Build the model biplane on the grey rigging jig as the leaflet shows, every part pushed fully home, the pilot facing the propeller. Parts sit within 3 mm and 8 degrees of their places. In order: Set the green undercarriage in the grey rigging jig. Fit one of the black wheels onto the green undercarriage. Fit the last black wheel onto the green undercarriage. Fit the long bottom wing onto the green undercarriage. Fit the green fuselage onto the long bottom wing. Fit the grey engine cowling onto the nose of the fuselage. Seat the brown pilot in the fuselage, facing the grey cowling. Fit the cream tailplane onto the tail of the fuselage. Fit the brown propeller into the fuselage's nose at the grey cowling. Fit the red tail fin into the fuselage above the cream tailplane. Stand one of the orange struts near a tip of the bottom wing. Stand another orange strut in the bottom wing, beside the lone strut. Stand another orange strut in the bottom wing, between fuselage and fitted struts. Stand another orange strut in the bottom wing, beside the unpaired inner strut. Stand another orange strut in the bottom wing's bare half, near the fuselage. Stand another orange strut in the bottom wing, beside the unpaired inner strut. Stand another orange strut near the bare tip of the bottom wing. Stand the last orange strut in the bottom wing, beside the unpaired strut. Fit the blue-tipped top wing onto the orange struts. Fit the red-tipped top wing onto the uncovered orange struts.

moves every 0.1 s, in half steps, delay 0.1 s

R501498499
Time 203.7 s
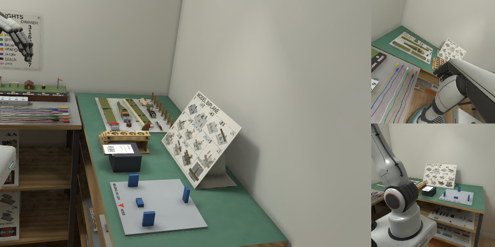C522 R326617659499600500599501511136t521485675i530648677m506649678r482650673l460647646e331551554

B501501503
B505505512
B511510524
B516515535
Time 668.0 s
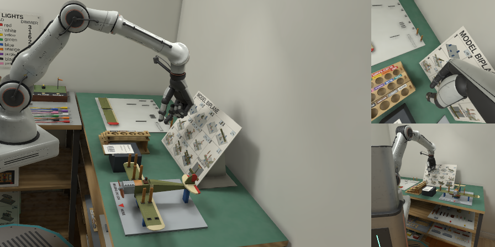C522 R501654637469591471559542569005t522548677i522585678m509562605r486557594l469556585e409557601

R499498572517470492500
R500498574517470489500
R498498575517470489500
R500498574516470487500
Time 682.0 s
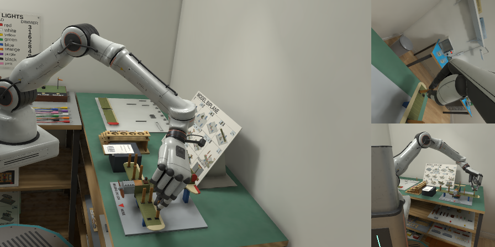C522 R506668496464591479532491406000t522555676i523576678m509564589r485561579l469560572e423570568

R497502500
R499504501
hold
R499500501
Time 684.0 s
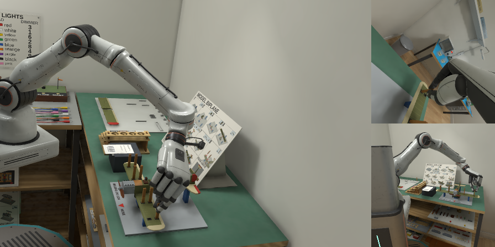C522 R506670496464591479532491406000t522555676i523576678m509564589r485561579l469560572e424570568

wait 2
Rt501508497i501491497
Rt501500500i500499500
Rt500499500i500501500
Rt500499500i500501500
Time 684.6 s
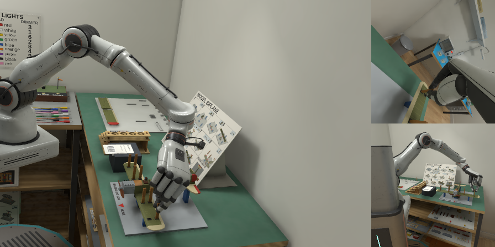C522 R506670496464591479532491406000t522554676i523577679m509564589r485561579l469560572e424570568

Rt501498500i500502500
R497500500t501498500i500503500
Rt500493500i499510500m500498506r500498505l501497503
Rt499495500i499507499m500499506l500498504
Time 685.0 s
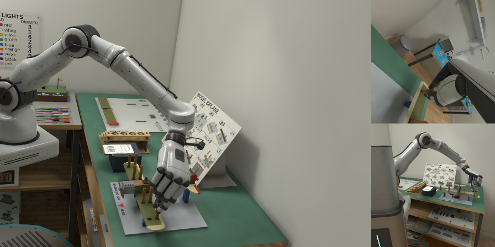C522 R506671496464591479532491406000t522551676i523579679m509564589r485561579l469559572e424570568

Rt499498500m499499510r500497509l501498507
Rr500499506l501499505
Rm500502505r500500505l501500502
Rm500500503r500500503l500500502
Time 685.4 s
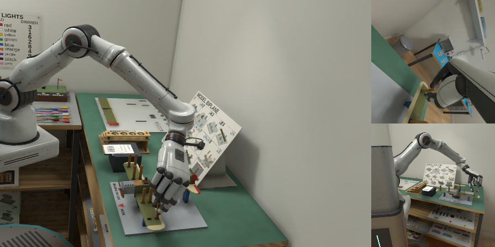C522 R506671496464591479532491406005t521548676i522586678m509562600r486558589l469556580e424570568

Rm500500503r500500503l500500502
R499498501r500500503l500500502
Rm500500502r500499502l501500502
R499488501m500499502l501500502
R499470501r500499501
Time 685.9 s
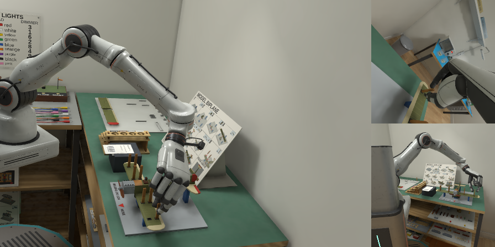C522 R506670496464591479532491406005t521548676i522586678m509562604r486557593l469556583e424570568

R499442501l501499501
R497416500l501499501
R499402510501496501500
R499402527506490506500
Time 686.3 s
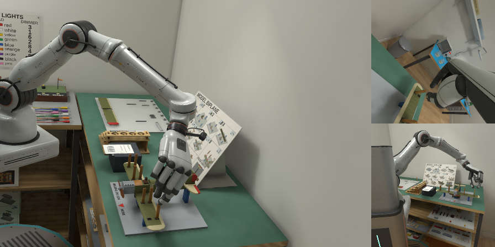C522 R506656496464591479532490406004t521548676i522586678m509562605r486557594l470555584e419565569

R501422549511482511500
R503460565517474514500
R503492574520470517500
R503500576520470517500
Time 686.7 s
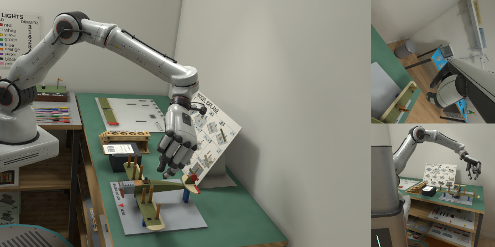C522 R506643508460590481547503412004t521548676i522586678m509562605r486557594l470555584e414560573

R503500576520470514500
R503500576520470514500
R501500578521470516500
R503502579521470516500
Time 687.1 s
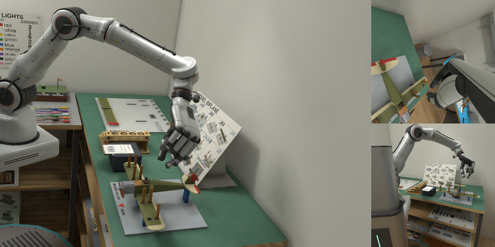C522 R507643524453587483565521427004t521548676i522586678m509562605r486557594l470555584e412558577

R503500579520470514500
R501500581520468511500
R503498582520468511500
R503498579520468511500
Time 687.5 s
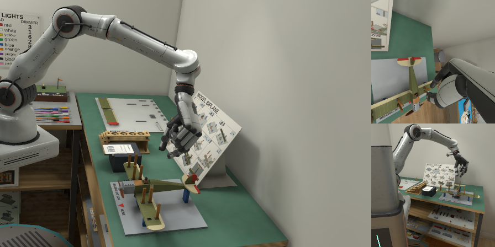C522 R507643542448584482577537449004t521548676i522586678m509562605r486557594l470555584e412558580

R501502581520466509500
R498502581518466507500
R498500581518468507500
R501498581518468507500
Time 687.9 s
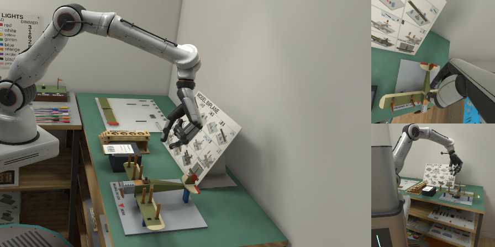C522 R508644560447582479584548476004t521548676i522586678m509562605r486557594l470555584e411557584

R501498581518466504500
R500500579518466504500
R498500581518466504500
R498500581518466501500
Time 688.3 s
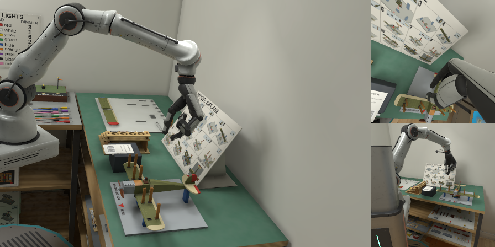C522 R508643577449583476585553505004t521548676i522586678m509562605r486557594l470555584e411557587

R498498581517466500500
R498498581517466500500
R498498583518464499500
R497500582517466497500
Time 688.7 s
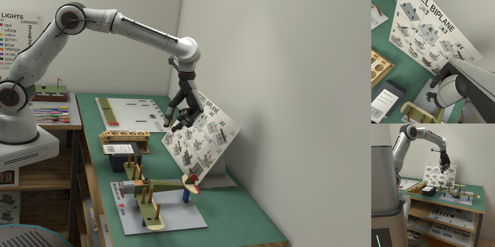C522 R509643595456586473579551534004t521548676i522586678m509562605r486557594l470555584e411557590

R497498582516466496500
R497498585517464494500
R498498583517466494500
R496498583516466493500
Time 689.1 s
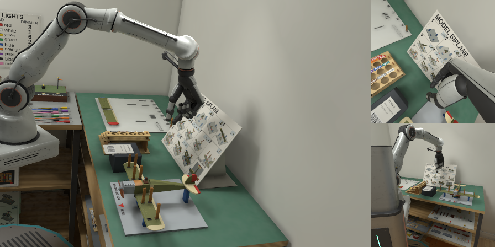C522 R509643613467590472567544560004t521548676i522586678m509562605r486557594l470555584e410557594

R497498582517466492500
R496498583518466490500
R497500582517466489500
R496500583516466487500
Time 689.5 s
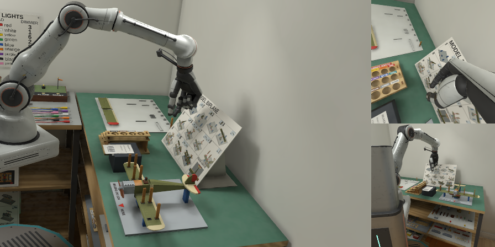C522 R509643632480595475550532580004t521548676i522586678m509562605r486557594l470555584e410557598

R497500585516466487500
R496498583516468487500
R496498586517468486500
R496500586517468483500
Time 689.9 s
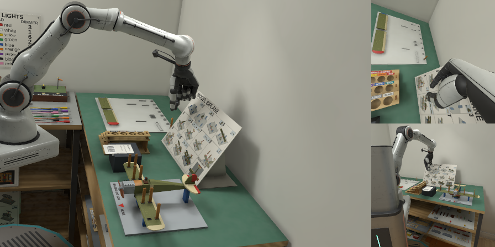C522 R510643651495598482530519594004t521548676i522586678m509562605r486557594l470555584e410558602

R497502588516468482500
R496500589516468482500
R496500589517470480500
R497500588517470477500
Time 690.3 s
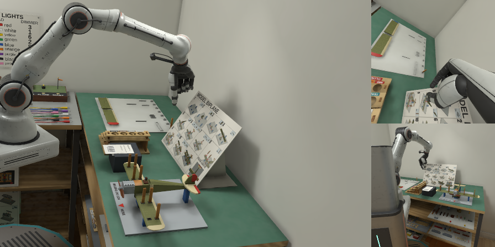C522 R510643671512599493507506600004t521548676i522586678m509562605r486557594l470555584e410559606

R497502588517470477500
R497504591517470477500
R497510588517472477500
R497522582516474479500
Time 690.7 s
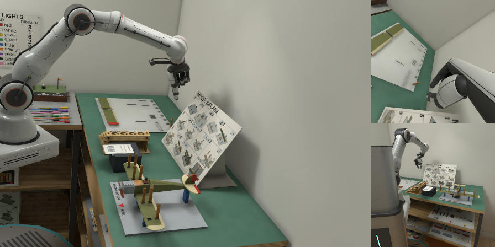C522 R511643692528596508485496599004t521548676i522586678m509562605r486557594l470555584e412561611

R499542569514478483500
R500562548510484487500
R499570527507490493500
R499568513504496496500
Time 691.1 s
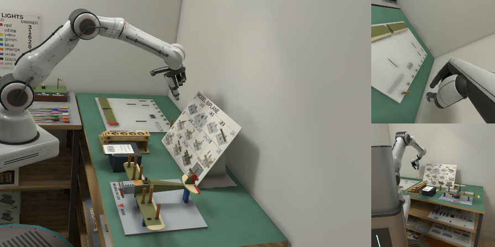C522 R511654706536591520470491595004t521548676i522586678m509562605r486557594l470555584e416566616

R500568503503498497500
R499566499
R499558496
R497550497
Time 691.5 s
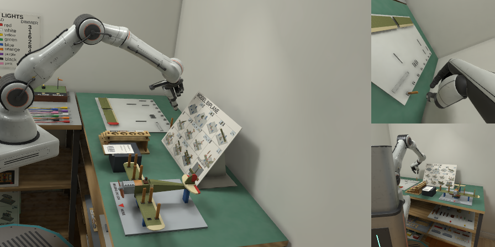C522 R511668707537590522468490594004t521548676i522586678m509562605r486557594l470555584e419571618

R499536499
R499514499
hold
hold
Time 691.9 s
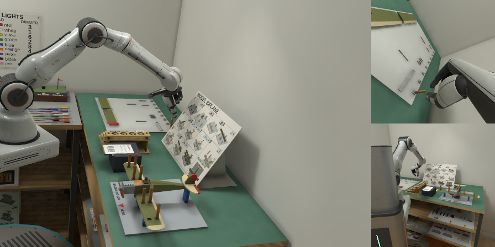C522 R511674707537590522468490594004t521548676i522586678m509562605r486557594l470555584e421572618

hold
hold
hold
R500498497
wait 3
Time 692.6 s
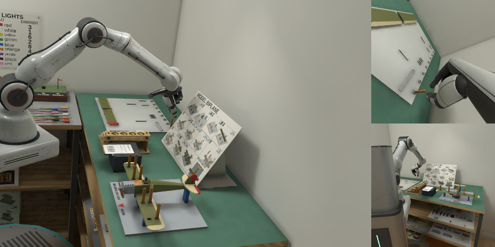C522 R511674707537590522468490594004t521548676i522586678m509562605r486557594l470555584e421572618

R499510499
R499524499501502501500
R497534497
R499530499
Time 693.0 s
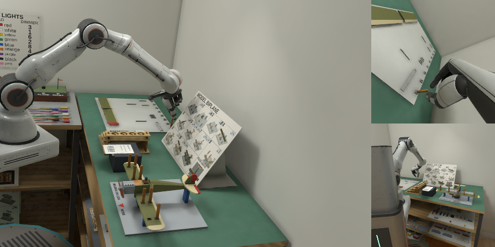C522 R511679707537590522469489595004t521548676i522586678m509562605r486557594l470555584e422574619

R497524500
R497516500
R499508499
hold
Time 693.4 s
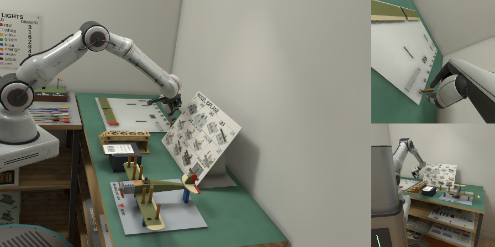C522 R511683707537590522469489594004t521548676i522586678m509562605r486557594l470555584e423576620

hold
Rt500502500i500499500
Rt500504500i500497500
Rt500504500
Rt500504500i500496500
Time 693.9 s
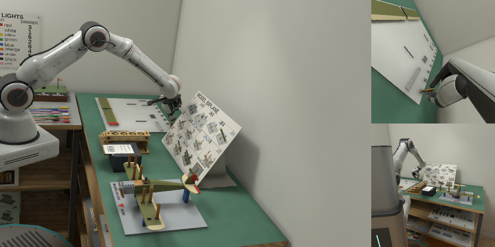C522 R511683707537590522469489594000t521551676i523583678m509562605r486557594l470555584e423576620

Rt500504500i500496500
Rt500504500i500496500
Rt500504500i501496500
Rt500502500i500498500
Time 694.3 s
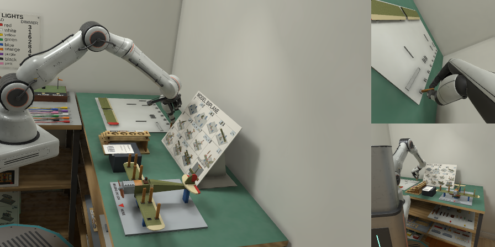C522 R511683707537590522469489594000t521555677i523579678m509562605r486557594l470555584e423576620

Rt501505498i501495498m500500499r500501499l500500499
Rt501511496i502489496m500500496r500500496l500500497
Rt502516494i503484494m500500495r500500496l501500496
Rm500500495r500500496l501501496
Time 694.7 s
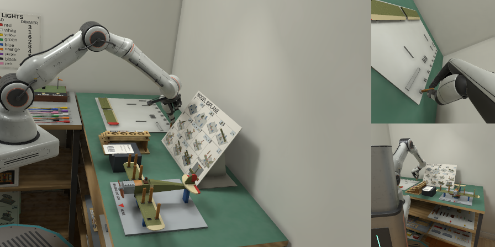C522 R511683707537590522469489594000t522557676i523578678m509562601r486557591l470555581e423576620

Rt501516494m500500495r500500496l501501496
Rm500500496r500501496l501501497
Rm500500496r500501496l500501497
R499496499t502515495m500500496r500501496l500501497
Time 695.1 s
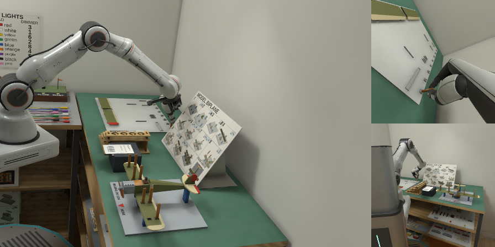C522 R511683707537590522469489594000t522557676i524578678m509562596r486557586l470557577e423576620

R499484499m500500496r500501496l500501497
R499468499m500500496r500501496l500501497
R499442499
R499420499m500501497r499502498l500501498
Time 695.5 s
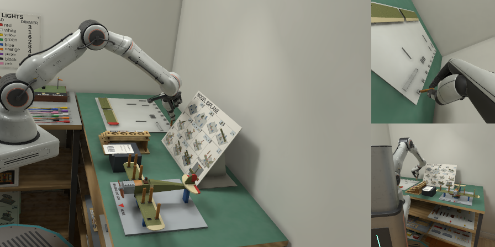C522 R511677707537590522469489594000t522557676i524578678m509562591r486558581l469558573e421573619

R497398497
R499390493499502501500
R499386476496506507500m500501499r500502499
R497400455493514513500
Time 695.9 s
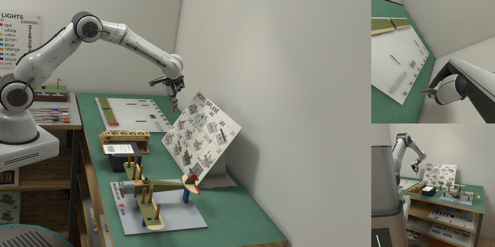C522 R511654704536591521471490595000t522557676i524578678m509564589r486560580l469559572e415565615

R497432432489522517500
R497462415486528523500
R499486408484530524500
R500494407484530524500
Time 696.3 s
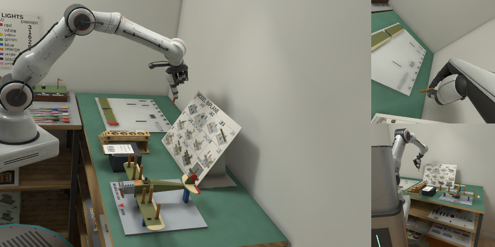C522 R510644687524597507491495599000t522557676i524578678m509564589r486561579l469559572e410560608

R497498407484530524500
R497500404483530525500
R497500407483530523500
R499500408483532520500
